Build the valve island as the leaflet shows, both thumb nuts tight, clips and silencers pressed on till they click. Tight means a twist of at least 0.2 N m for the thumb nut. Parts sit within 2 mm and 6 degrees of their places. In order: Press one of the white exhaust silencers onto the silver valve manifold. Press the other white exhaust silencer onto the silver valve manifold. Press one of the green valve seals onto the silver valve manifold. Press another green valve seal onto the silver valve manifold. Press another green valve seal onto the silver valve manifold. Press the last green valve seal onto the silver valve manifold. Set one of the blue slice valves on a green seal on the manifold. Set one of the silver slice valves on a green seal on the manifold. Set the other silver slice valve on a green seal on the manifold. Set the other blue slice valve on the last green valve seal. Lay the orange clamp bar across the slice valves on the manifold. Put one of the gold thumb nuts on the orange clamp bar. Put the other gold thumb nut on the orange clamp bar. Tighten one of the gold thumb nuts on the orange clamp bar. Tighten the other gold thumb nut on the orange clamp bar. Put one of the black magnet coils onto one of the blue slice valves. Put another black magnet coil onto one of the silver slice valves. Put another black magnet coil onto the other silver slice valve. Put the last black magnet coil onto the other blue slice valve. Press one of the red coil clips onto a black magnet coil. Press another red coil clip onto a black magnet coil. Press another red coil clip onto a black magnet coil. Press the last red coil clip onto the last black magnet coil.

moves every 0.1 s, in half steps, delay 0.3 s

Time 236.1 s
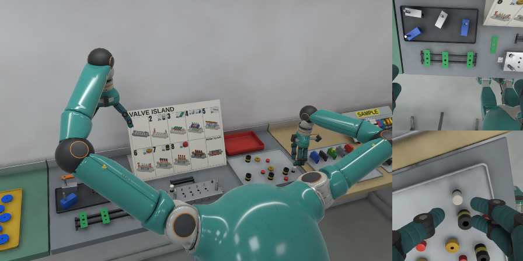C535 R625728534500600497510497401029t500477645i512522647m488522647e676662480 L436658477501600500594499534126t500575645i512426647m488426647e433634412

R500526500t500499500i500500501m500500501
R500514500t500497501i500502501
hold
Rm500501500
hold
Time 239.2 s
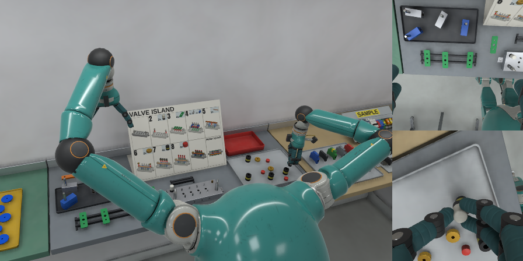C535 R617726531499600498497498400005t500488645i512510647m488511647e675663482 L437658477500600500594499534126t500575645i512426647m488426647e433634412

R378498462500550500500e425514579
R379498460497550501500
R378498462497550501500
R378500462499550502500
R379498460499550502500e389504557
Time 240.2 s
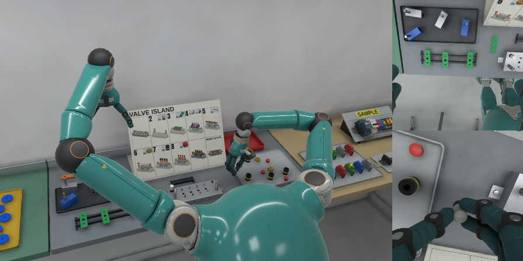C535 R551725509496600497420495440005t500488645i512510647m488511647e631670519 L436658477500600500594499534126t500575645i512426647m488426647e433635412

R463512489501516503500
R487510496501508503500
hold
R500502500
hold
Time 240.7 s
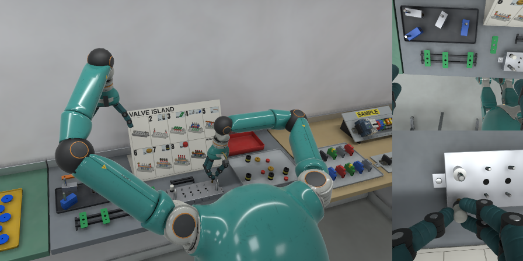C535 R532727503494600498407494464005t500488645i512510647m488511647e609671522 L436658477501600500594499534126t500575645i512426647m488426647e433635412

hold
R500504500
R500506500499498502500
R500508500
R502510501
R500514500t500509496m500491496
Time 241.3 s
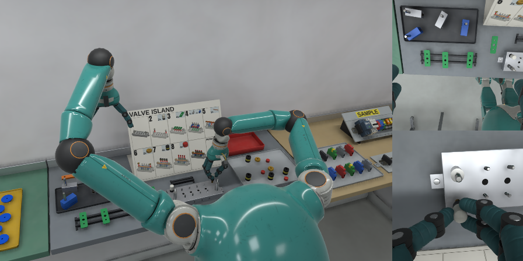C535 R532728503494600498407493465005t500488645i512510647m488511647e608671523 L436658477501600500594499534126t500575645i512426647m488426647e433635412

R500514500
R500514500
R500514500
R500510500
R500508500
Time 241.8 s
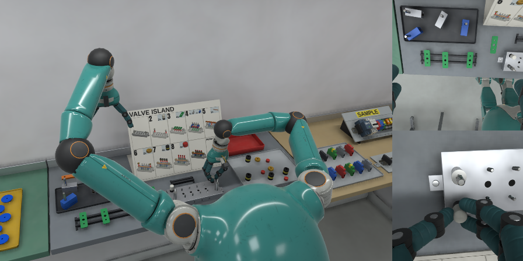C535 R532731503493600497407493464005t500488645i512510647m488510646e609673523 L436658477501600500594499534126t500575645i512426647m488426647e433635412

hold
hold
R500500500e496492498
R498494499
R498494499
R498494499
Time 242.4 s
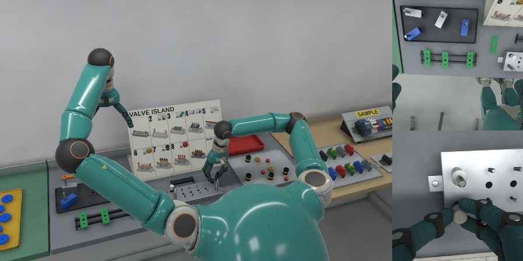C535 R532731503493600498407492464005t500488645i512509646m488510646e609674523 L436658477501600500594499534126t500575645i512426647m488426647e433635412

hold
hold
Rt500511495m500492497
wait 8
R500496500t500506498i500496499m500496499 L508518502t500492500i500509500m500509500
R500498500t500499500i500499500m500499500 L520540505t500488500i500512500m500512500e486522502
Rt500498500i500501500m500501500 L530566511t500489500i500511500m500511500e478536505
Rt500497499i500503499m500503499 L539586515t500492500i500511500m500511500
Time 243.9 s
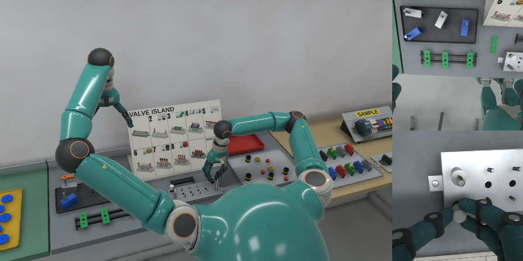C535 R532731503493600497407493464005t500488645i512509647m488510646e609673523 L436658477501600500594499534126t500575645i512426647m488426647e433635412

Rt500497499i500504499m500504499 L547600517t500493500i500511500m500511500
R500498500t500494500i500509500m500507500 L554608518500498500500t500494500i500511500m500511500
R502482501t500496500i500507500 L554610518t500494500i500511500m500511500
R506462501 L554610518t500493499i500511496m500511496
R522446504500508500500m500502500 L554610518t500492500i500511492m500511492e500510527
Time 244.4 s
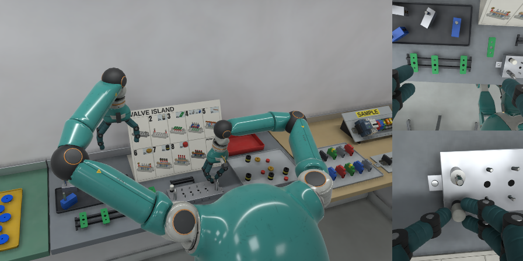C535 R531730503493600498407492464012t500484645i512512646m488513646e609673523 L445677481500600500594500534098t500560646i512444647m488444647e428642412

R543440508500518500500 L554610518501498498500t500492500i500513485m500513485e505506536
R570452512501540498500 L554610518t500491496i500511487m500511487e506510543
R590468516500560496500 L552608517t500491492i500510492m500510492e508514551
R603476522500568496500 L548598515t500491490i500503498m500503498
R608476524499568497500 L544588515t500488488i500505500m500505500
